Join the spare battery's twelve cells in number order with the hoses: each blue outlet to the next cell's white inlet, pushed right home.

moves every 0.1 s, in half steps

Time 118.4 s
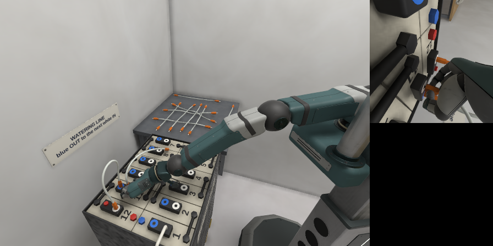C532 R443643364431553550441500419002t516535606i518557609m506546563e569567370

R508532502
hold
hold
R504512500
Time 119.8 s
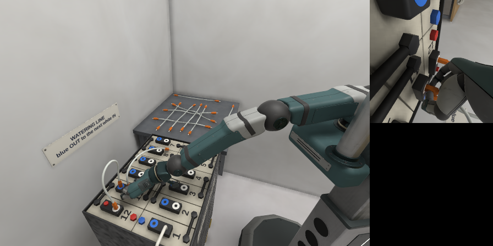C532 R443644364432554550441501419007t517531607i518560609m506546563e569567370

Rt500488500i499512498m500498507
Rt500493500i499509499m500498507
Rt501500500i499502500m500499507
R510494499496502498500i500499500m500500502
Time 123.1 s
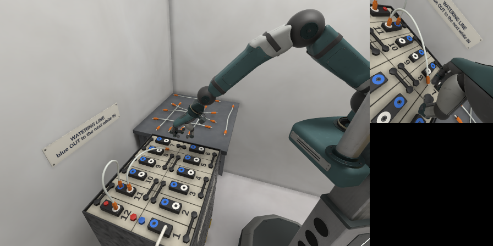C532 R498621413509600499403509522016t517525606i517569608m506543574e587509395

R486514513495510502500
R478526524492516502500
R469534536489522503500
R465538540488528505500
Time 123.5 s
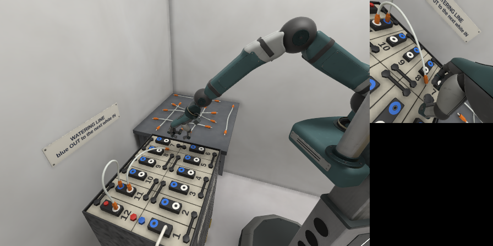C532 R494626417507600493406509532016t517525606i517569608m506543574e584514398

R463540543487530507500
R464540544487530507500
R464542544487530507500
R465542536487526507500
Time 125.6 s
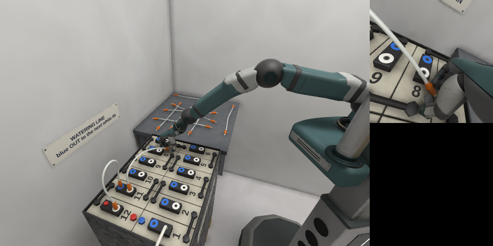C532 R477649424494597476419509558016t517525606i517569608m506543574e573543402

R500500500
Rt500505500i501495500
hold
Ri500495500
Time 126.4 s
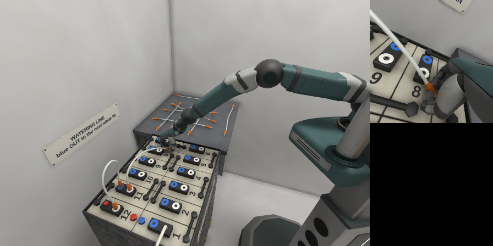C532 R477649424494597476419509558005t517531607i518559608m506543574e573543402

Rt500504500i501495500
Rt501503498i501495497
Rt502513492i503486490m500500497
Rt503522486i505479483
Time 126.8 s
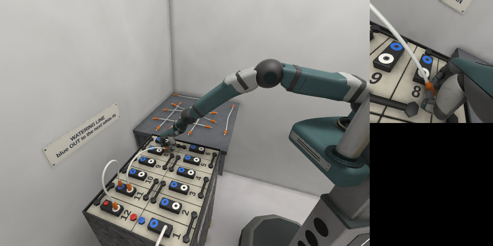C532 R477649424494597476419509558003t518533606i518558608m506543573e573543402

Rt503525484i506477481m500500497
Rt503526483i506475481m500500497
R500494500i506475480m500500497
R500488500m500500497
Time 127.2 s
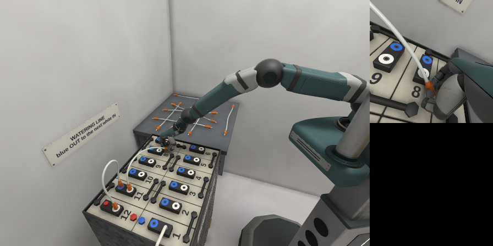C532 R477648424494597476419509558002t519534606i518558609m506544569e573543402

R500484500m500500497
R502484501
Rm500500497
hold
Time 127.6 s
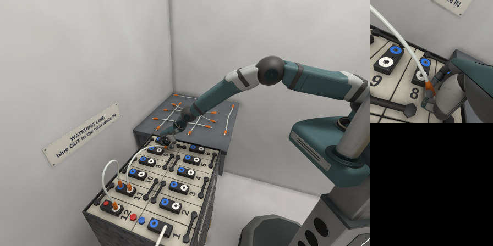C532 R477646424494597476419509558002t519534607i518558609m507544566e574541402

R501500498
Ri506474478m500501498
hold
hold
R498480499497504505500
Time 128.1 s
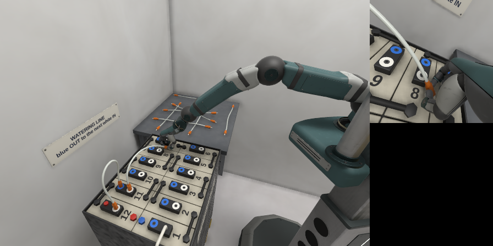C532 R477646424494597476419509558002t519534607i519558609m507545563e574541402

R496460495496510512500
R486440483492514519500
R475436471488518523500
R461440458486518526500
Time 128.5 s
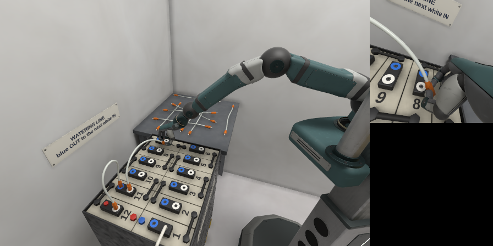C532 R473636420481594472424503565002t519534607i519558609m507545563e575533400

R452452449485516528500
R446462444483514527500
R443472442480512528500
R442482439480512528500
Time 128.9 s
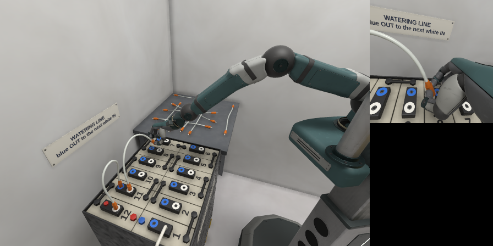C532 R462627409460585465431497572002t519534607i519558609m507545563e574532395

R442492439479510527500
R442500439479510527500
R440508438476508528500
R443522442476508528500
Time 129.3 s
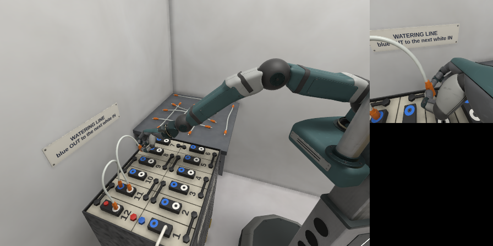C532 R449626397443569456436497577002t519534607i519558609m507545563e571542390

R447532446475506525500
R460540460479506523500
R474542472482506517500
R489538487486504513500
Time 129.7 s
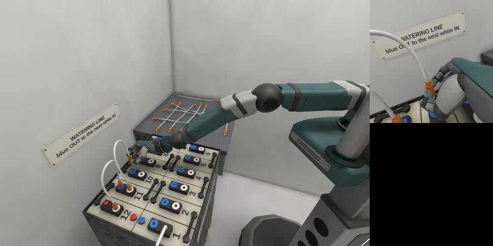C532 R440633387431552449440499580002t519534607i519558609m507545563e569561386

R496528495493502510500
R500514500497502505500
hold
hold
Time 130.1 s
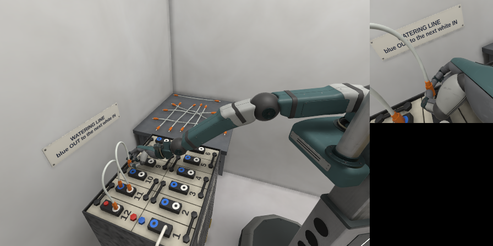C532 R439636387429547448441500581002t519534607i519558609m507545563e569567386

hold
R504506497507498504500
R508514493512496507500
R511516492512494507500
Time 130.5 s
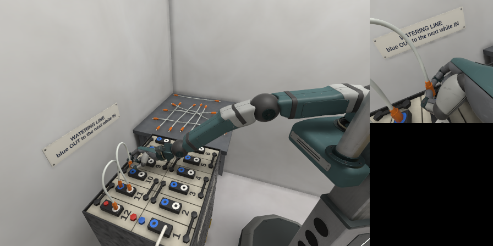C532 R440638386428548449440494579002t519534607i519558609m507545563e569568385

R509512496511496506500
R506510497
R501510498t501525483i506474477
R498508499
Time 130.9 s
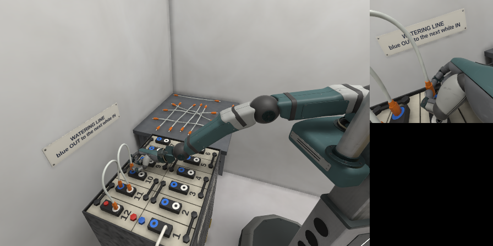C532 R441640385428548450439490578002t519534607i519558609m507545563e569569385

R500508500
R502508501
R502506501
R500504500
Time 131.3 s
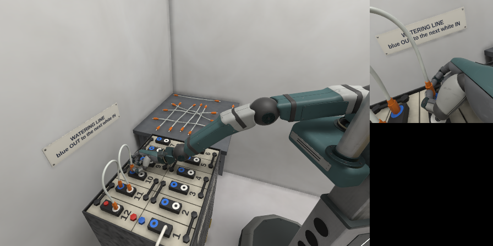C532 R441641385428548450439490578002t518534607i519558609m507545563e569571385

hold
hold
R500506500
R500510500
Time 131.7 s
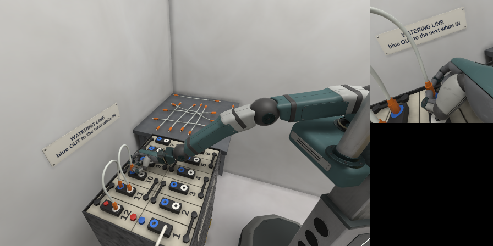C532 R441642385428548450439490578002t519534607i519558609m507545563e569572385

R503516499
R503520499
R504522497
R504522497
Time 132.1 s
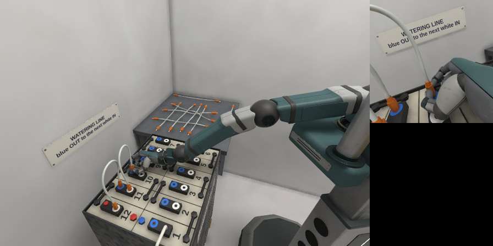C532 R441643385428547450439490578002t519534606i519558609m507545563e570573385

R504526497501500498500
R504530497
R504532497t503526482i506475480
R504528497
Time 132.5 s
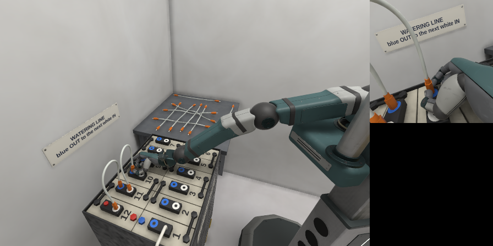C532 R441645385428548450439489578002t520534606i518558609m507545563e570576385

hold
R505518496
hold
hold
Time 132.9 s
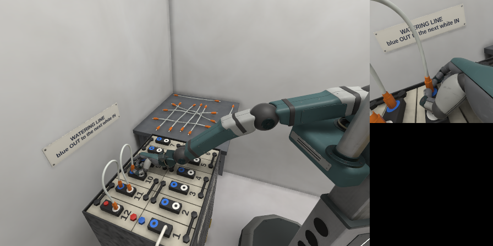C532 R441645385428547450439489578002t522535606i518558609m507545563e570577385

R503508499
R502500501
R502498501t499525482i506474479
hold
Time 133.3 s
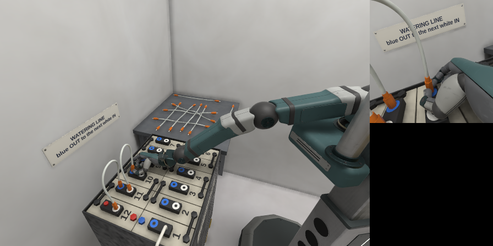C532 R441645385428548450439490578002t521535607i518558609m507545563e570575385

hold
Rt499520488i505479485
Rt499507496i501492496
Rt500499500i500501500
R500500500t501496500i500503500
Rt501494501i500505500
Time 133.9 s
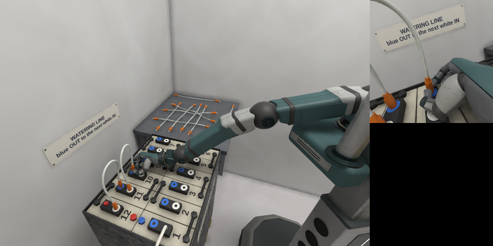C532 R441645385428548450439490578004t521533607i518560609m507545563e570575385

Rt498489500i499511499m500499505
Rt497494499i499509498m500500506
Rt496497499i499505498m500500506
R500498500i500500499m500500506
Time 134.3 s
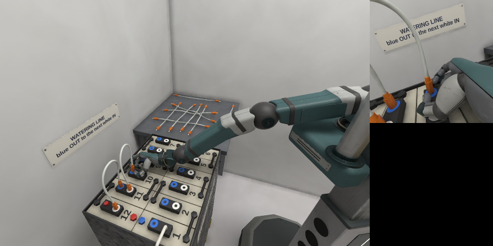C532 R441645385428548450439490578017t519525606i517569608m507544569e570575385

R500492500496502498500t497501500m500499505
R500484500493502496500
R498474499492502493500
R498472499492502493500
